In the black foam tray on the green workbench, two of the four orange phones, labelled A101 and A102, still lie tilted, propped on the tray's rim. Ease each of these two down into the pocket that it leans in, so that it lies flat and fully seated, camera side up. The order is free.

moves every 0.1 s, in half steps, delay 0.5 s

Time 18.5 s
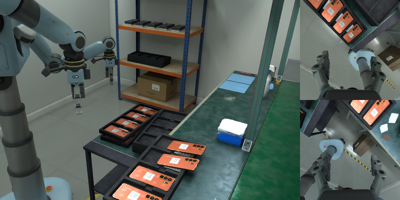C525 R436607461500600501524501403104e395503411 L441648623499600500524500403104e368616604

hold
R501498498
R508496497500500497500
R522494493502500491500
R537490488503502487500
R553486480503502481500 L498498499
R565480475501502477500
R577476467503504473500
R585472458504506469500
R592468447503508466500
R597464439500512463500
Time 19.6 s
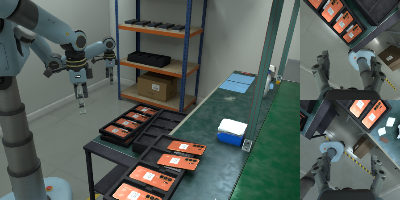C525 R441606460505600502523501403104e393506409 L441648623499600500524500403104e368616604

R599464430499514462500
R596466422498518463500
R590474416499522465500e487610491
R584480414499524467500e497632500
R580492416500526470500
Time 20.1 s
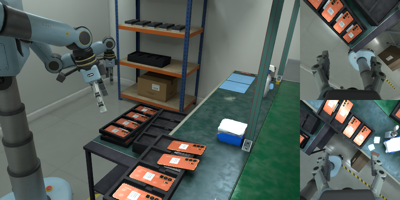C525 R462599450531595504519498402104e385521399 L441648623499600500524500403104e368616604

R573506423498526475500
R565520435499528480500
R559532448500528484500
R556544467499526489500
R552552490500524494500
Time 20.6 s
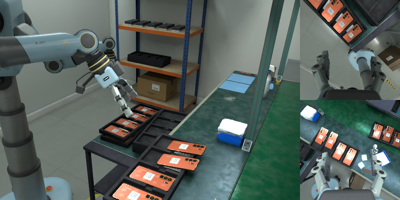C525 R487591428559581497501496400104e382547396 L441648623499600500524500403104e368616604

R549556514500522500500
R548554537500518503500
R546552557500514506500
R543546572499510510500
R539538585499506510500
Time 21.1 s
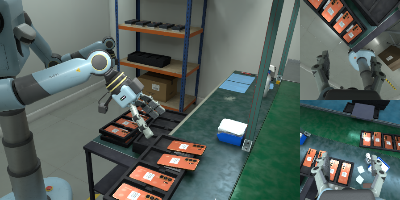C525 R505596412568571482476498403104e390578408 L441648623499600500524500403104e368616604

R534528594499502510500
R530518596498500511500
R527508593496498510500
R521502588496496507500
R515498580498496506500
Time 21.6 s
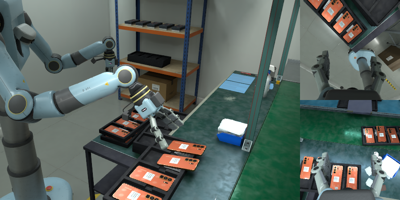C525 R518611422562574473462498407104e407594434 L441648623499600500524500403104e368616604

R511496566498496506500
R509496553498496506500
R507496538
R503496521
hold
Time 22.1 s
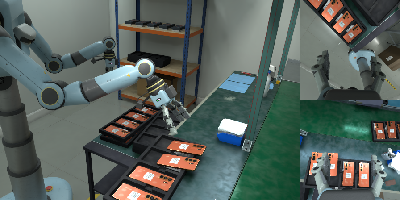C525 R526615447555579472463493407104e419595458 L441648623499600500524500403104e368616604

hold
hold
hold
hold
R499504502 L500504500
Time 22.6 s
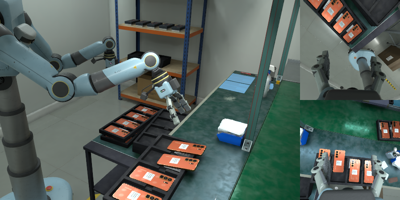C525 R529614460552580472465490407104e423593469 L441648623499600500524500403104e368616604

R499514502e500514500 L500514500e500514500
R500528500e500530500 L497528500e500530500
R498538499e501540498 L497538500e500542500
R498544499e500544500 L500544500e500544500
R498552499e500546500 L500552500e498544499
R500548500e500544500 L500548500e500544500
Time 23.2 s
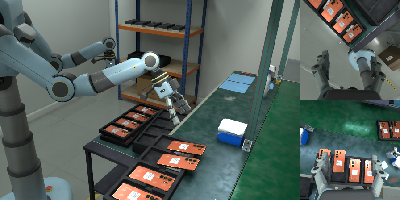C525 R529615460552580472465490407104e423593469 L441649623499600500524500403104e368616604

R500540500e502544501 L500540500e500542500
R500538500e503542500 L498538499e500542500
R497538500499500502500e503542500 L498538499e500542500
R499538502e503544500 L498540499e502542501
R500542500e501546498 L500542500e502544501
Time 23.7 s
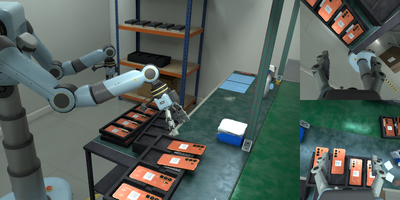C525 R529627459552581472465490407104e422603469 L441661623499600500524500403104e368626604

R500544500e500546497 L499544502e502544501
R498540499e500546497 L500540500e502542501
R498538499e500544497 L500538500e502542501
R500538500e501544498 L500536500e503542500
R500538500e501546498 L500538500e502544501
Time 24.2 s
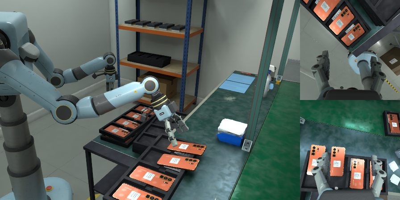C525 R529638460552581471465489407104e423615469 L441672623499600500524500403104e368638604

R500540500e501548498 L499544502e500546500
R500542500e501548496 L497550500499500502500e500546500
R500540500e501548496 L496550499e500546500
R500538500e501548496 L496550499500500503500e500546500
R498540499e503548497 L494552498500500503500e498546499
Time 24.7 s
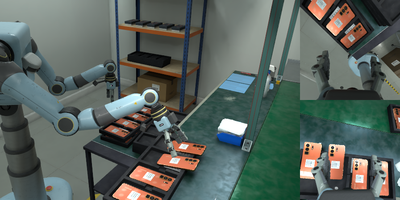C525 R529650460552581471465489407104e423627468 L441683623499600500524500403104e368649604

R500536500e503546497 L496550499500500503500e500546500
R500526500e505544497 L496540499e502544501
R500512500e503530497 L497524500499500502500e502530501
R500504500501500498500
R500498500
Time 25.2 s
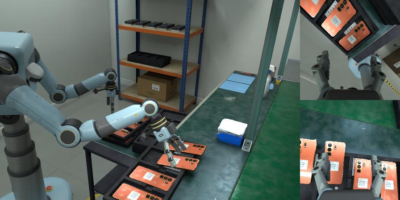C525 R529661460552581471465489407104e424640468 L440697623498600500524500403104e368662605

R497500500
hold
L498502499
R499504502
R495516503
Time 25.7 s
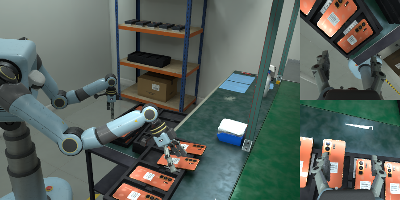C525 R529666460552580472465490407104e425649467 L440704623496600499524500403104e368671605

R490530505499498502500
R489530506
R490522505
R490514505
R487512502499500502500
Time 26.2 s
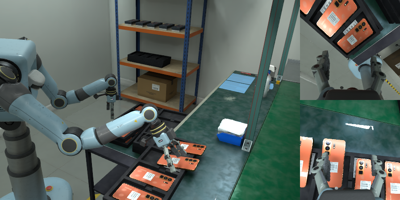C525 R529666460552580472465490407104e424649467 L440704623496600499524500403104e368671605

R483510504
R480510504
R478508504
R475508504
R476508506
